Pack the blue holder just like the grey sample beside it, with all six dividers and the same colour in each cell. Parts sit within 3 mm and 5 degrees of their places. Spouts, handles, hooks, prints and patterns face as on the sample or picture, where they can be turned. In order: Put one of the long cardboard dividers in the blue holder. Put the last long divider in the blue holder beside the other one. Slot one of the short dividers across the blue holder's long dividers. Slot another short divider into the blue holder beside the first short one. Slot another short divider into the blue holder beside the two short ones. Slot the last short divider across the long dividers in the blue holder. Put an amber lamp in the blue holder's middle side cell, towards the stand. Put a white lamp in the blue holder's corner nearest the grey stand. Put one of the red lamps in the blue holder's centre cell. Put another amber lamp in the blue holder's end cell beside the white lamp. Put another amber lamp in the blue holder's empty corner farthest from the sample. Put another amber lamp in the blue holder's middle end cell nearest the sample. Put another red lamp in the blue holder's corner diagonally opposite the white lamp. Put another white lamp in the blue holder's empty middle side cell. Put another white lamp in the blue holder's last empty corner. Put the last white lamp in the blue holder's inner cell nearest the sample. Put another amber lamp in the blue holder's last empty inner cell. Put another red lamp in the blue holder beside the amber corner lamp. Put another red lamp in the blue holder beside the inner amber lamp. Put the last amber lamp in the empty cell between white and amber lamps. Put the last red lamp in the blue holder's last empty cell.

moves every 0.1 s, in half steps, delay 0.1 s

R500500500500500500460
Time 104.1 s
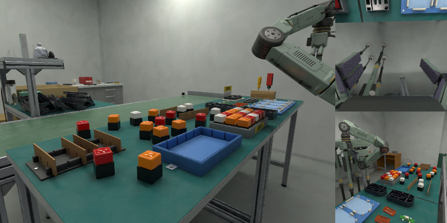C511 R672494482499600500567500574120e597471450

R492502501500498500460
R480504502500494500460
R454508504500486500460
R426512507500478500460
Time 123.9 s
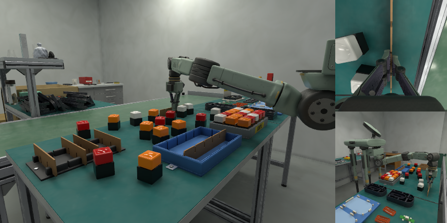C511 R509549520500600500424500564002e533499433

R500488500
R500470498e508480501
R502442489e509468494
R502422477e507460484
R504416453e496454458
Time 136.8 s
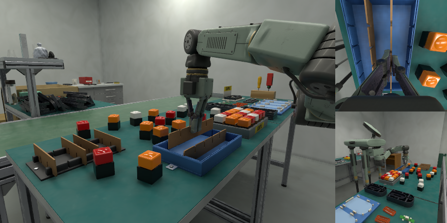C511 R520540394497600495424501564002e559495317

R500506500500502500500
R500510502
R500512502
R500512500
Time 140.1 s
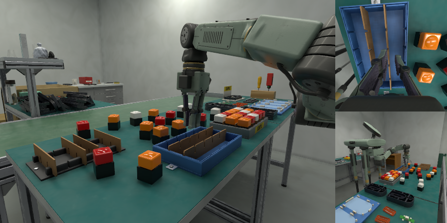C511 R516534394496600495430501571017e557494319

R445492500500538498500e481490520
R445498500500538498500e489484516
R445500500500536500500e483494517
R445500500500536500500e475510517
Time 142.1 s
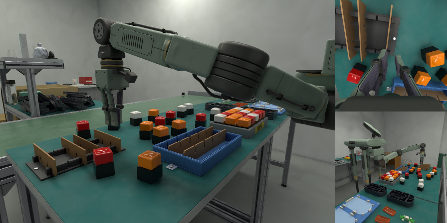C511 R458534394500600499556500583017e531499347

R484528501
R494516501500502502500
hold
hold
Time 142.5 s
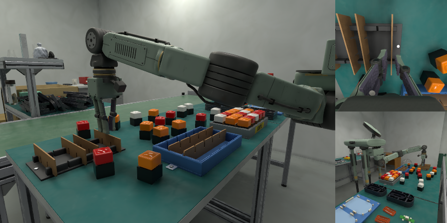C511 R454540394500600500564500576017e528502349

hold
R502514500
R502528502500500498492
R502532502
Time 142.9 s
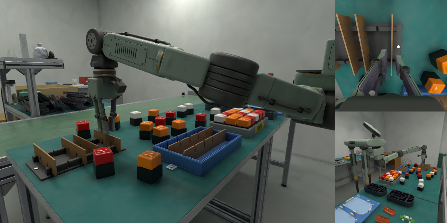C511 R454541394499600500564501576017e529503349

R500526502
R500514500
R500506500
hold
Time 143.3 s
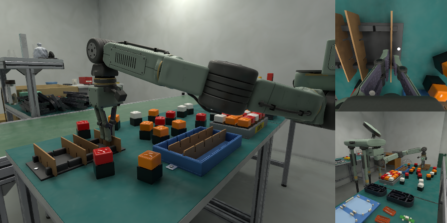C511 R454546395500600500564500576008e528506348

R500500500500500500492
hold
hold
hold
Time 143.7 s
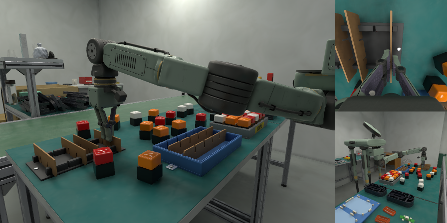C511 R454547395500600500564500576003e528506348

hold
hold
hold
hold
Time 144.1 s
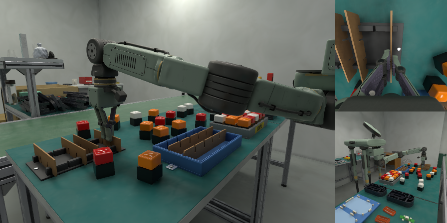C511 R454546395500600500564500576002e528506348

R500488500
R502472500
R506448501e505468507
R514430501e509458506
R535422504e517458493
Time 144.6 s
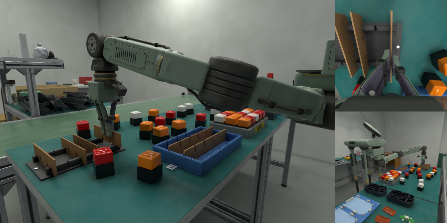C511 R454541395500600500565500576002e529503349

R560430505
R585456507
R599484507e546478441
R605500509e554470439
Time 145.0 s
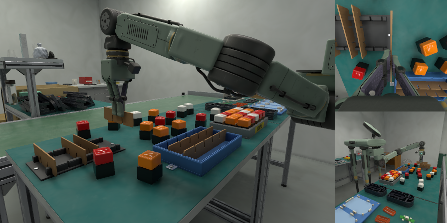C511 R466527396499600499564501576002e534496344

R607502509e551476446
R607502509e546490451
R605500509e543496456
R607500509e540498460
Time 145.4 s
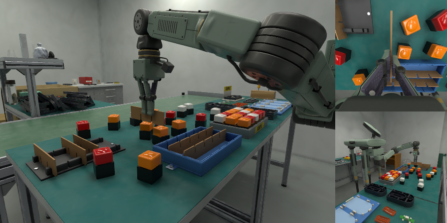C511 R488527398499600499565501576002e545491332

R609502509e540496464
R607504509e539494469
R607504509e537494471
R607506509e536496473
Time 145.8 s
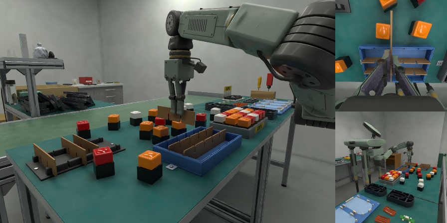C511 R511527400499600499565501576002e553490324

R603512510e533498478
R593520510e529500481
R581526508
R554526505
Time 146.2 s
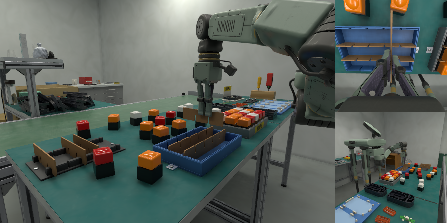C511 R532529402499600499565501576002e561489319

R525524502
R506516501
hold
hold
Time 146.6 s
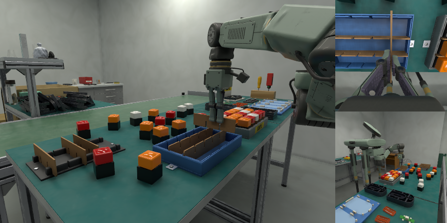C511 R539534402500600499565500576002e562491317

hold
R500502500
R500506498500502500500
R500510498
R500510498
